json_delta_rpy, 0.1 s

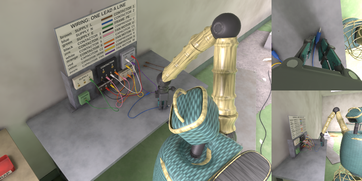R 505 -262 19, -2 -2 -100, -86 52 0, 23. Base. Camera -189 483 1193, 55 -42 -72, -61 -79 0

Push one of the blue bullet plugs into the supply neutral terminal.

{"arm": {"rotation": {"roll": 0.1, "pitch": -0.1, "yaw": -0.1}, "grip": 0.12}}
